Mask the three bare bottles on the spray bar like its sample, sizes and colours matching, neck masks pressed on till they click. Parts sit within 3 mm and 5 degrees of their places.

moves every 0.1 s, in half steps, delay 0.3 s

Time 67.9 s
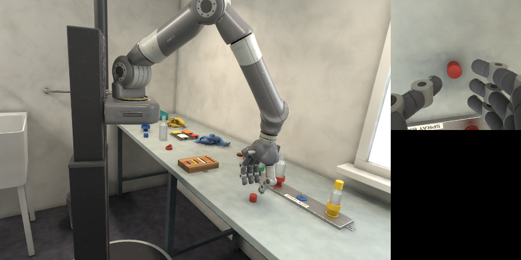C514 R566602459495599510457489590039t500468676i530530678m500530678r470530678e510454452

hold
R500518500t500503500i500497500m500497500r500497500
R500534500i500499500m500499500r500499500
R500540500i500498500m500498500r500498500
R498534499t500510500i500490500m500490500r500490500
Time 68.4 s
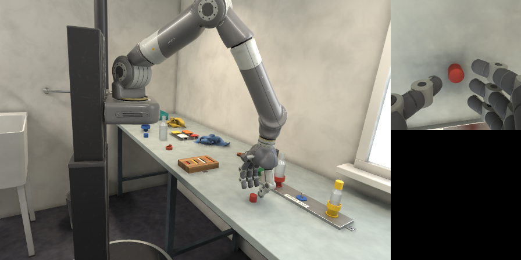C514 R566606459496599510457489590038t500468676i530530678m500530678r470530678e511456452

R497520500t500511500i500489500m500489500r500489500
R499506502t500501500i500500501m500500501r500500501
Rt500504498i500500499m500498499r500500499
Rt500509496i500498498m500495497r500498498
Rt500512496i500494498m500492497r500494498
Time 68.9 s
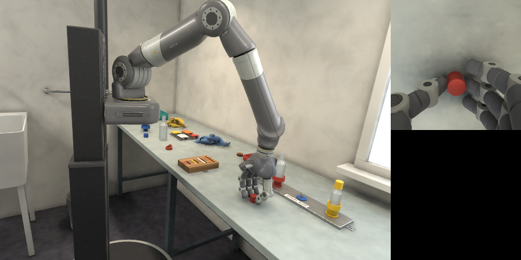C514 R565613458496599510457489590024t500476676i530521678m500523679r470521678e514461451

Ri500496499r500496499
Ri500497499m500490497r500497499
Ri500498500m500488497r500498500
R500496500i500498500r500498500
R500480500
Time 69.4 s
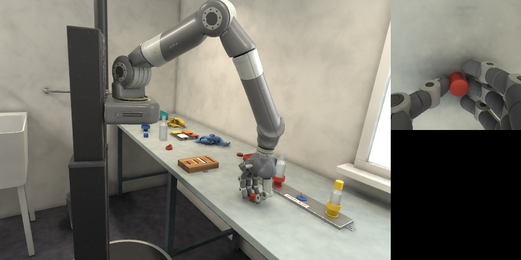C514 R565613459496599510457489590022t500480674i530518676m500525678r470518676e514461451

R500458500t500508498
R503430502
R506408505
R511398511t500509497i500498500m500486496r500498500
R518400516502500501500
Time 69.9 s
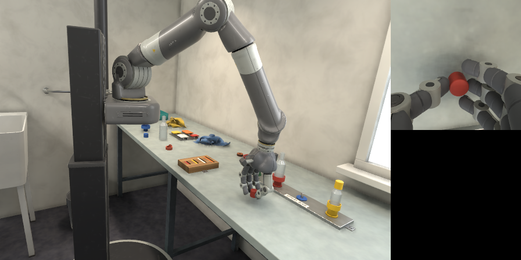C514 R566606459496599510457490590022t500480674i530516676m500525678r470516676e512458451

R530404526
R540410536502500504500
R552426550
R566446559502500501500
R575466566
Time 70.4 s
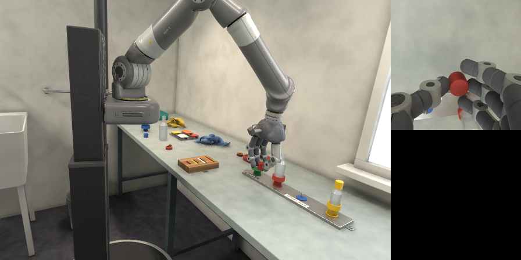C514 R571579464496599510457489590022t500480675i530515676m500525678r470515676e502443457

R577482570
R574494570502500501500
R568502563
R548516542
R526524522
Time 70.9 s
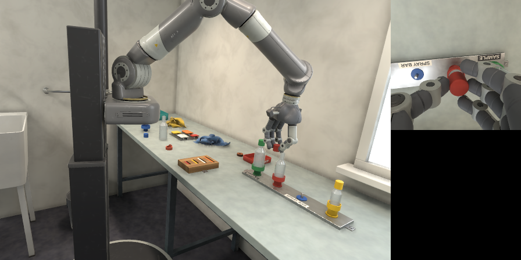C514 R590567481494599511457487590022t500480675i530514676m500525678r470514676e509445466

R509516507
hold
hold
hold
hold
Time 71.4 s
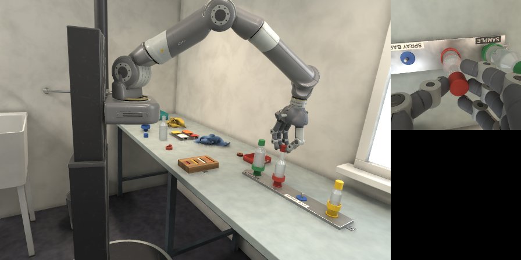C514 R599571489494599512457487590022t500480675i530514676m500525678r470514676e518454471

R500502500
R498504499
R498508499m500485496
R501510498
R500510500
R500510500
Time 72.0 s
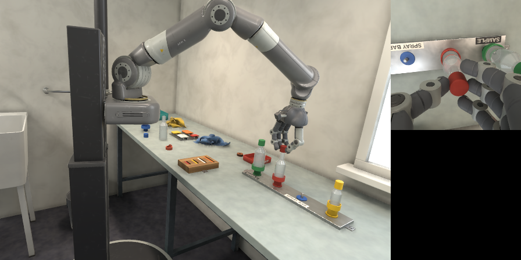C514 R599572489494599512457487590022t500480675i530514676m500525678r470514676e518454471

R500510500
R500510500
R500510500
R500510500
R500510500
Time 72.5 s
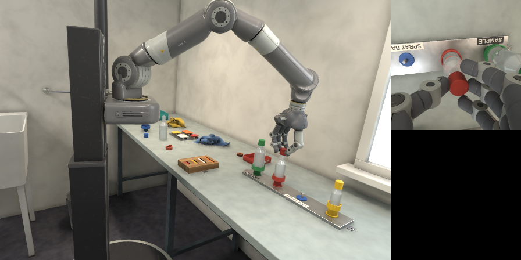C514 R599575489494599512457487590022t500480675i530514676m500525679r470514676e519456471

R500510500
R500510500
R499510502
R499508502
hold
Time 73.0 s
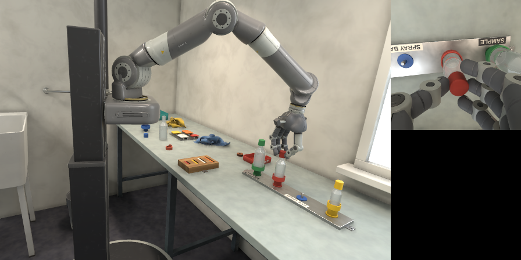C514 R599578489494599512457487590022t500480675i530514676m500525679r470514676e519457470

R500508500t500508498m500484495
R500500500
hold
hold
hold
hold
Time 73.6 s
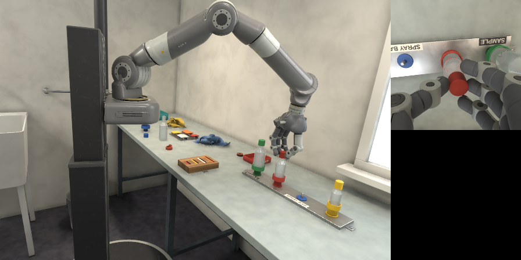C514 R599578489495599512457487590022t500480675i530514676m500525678r470514676e520457470

hold
R499500502t500505499m500492498
R499498502t500499500m500499500
Rt500499500i500502500m500501500r500502500
R500500500t500497500i500503500m500503500r500503500
Rt500497499i500505500m500504499r500505500
R500498500t500491500i500510501m500507500r500510501
R500486500i500511501m500505499r500511501
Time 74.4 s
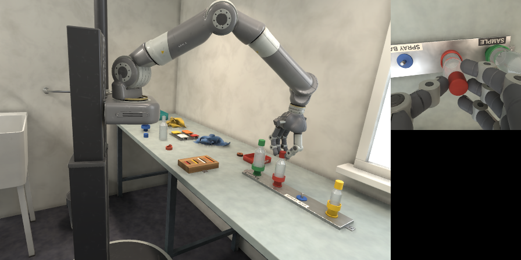C514 R599578489494599512457487590026t500478676i530516676m500527679r470516676e520457470

R500474500i500509502m500501500r500509502
R496468505497500498500m500498500
R492468514491500495500i500503501r500503501
R487480530485500493500
R482494539483500492500
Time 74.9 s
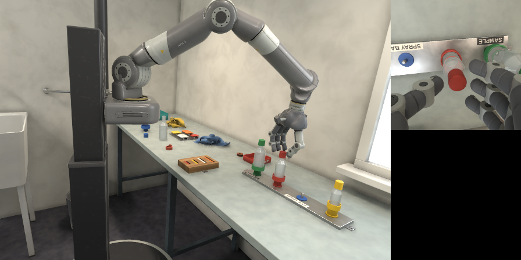C514 R599574489495599511457487590039t500469676i530527678m500532678r470527678e519456471

R484506533489500494500
R490512520
R497516508
R499516502499500502500
R498520503
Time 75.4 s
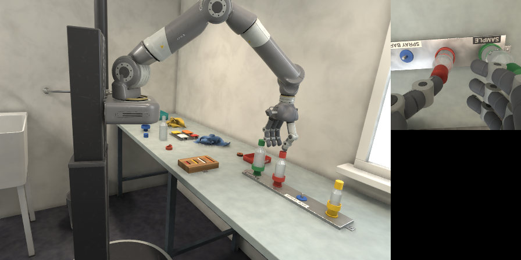C514 R595571497501600501457500590038t500469676i530529678m500530678r470529678e515447479

R498524503t500498501
R497530500
R497534500
R498532503t500497502
Rt500496503
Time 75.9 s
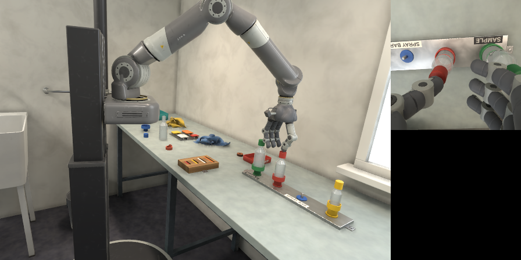C514 R596572497502600498457502590037t500470675i530529678m500530678r470529678e515448481

Rt500495503
hold
R498528503t500494504
R498512503
R496488505t500489504i500505500m500504500r500505500
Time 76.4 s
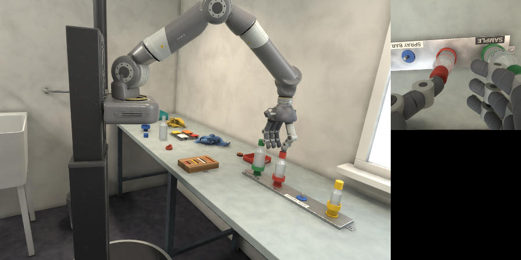C514 R596573497502600497458504590036t500470674i530529678m500530678r470529678e515448482

R489456514t500480502i500513500m500513500r500513500
R478428531t500479499i500519500m500519500r500519500
R461434556t500487498
R450462578t500495498
R445486587
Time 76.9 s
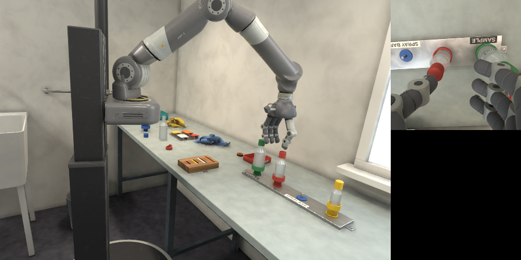C514 R594566500500600499457501590057t500457678i530537678m500537679r470537678e513445482

R441500589
R440508587502500501500
R441512589
R443514587
R443514587
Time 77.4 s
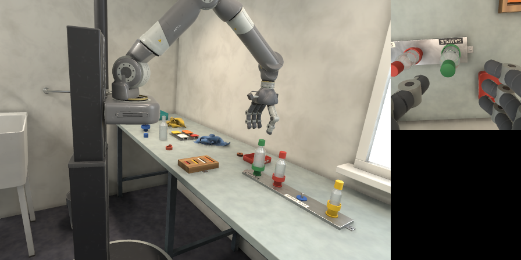C514 R579559522500600500457500590077t500449676i530549678m500549678r470549678e504435490

R443514587
R441514589
R441514589
R443514587
R443516587
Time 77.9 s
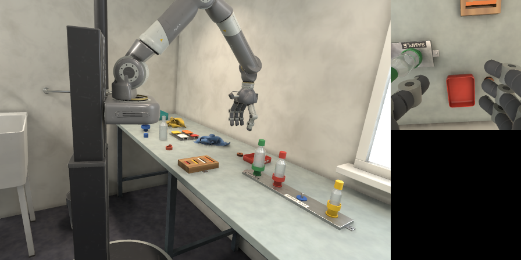C514 R563563546500600500457500590077t500449676i530549678m500549678r470549678e500432500

R443516587
R441514589
R441512589
R443512587502500501500
R443514587
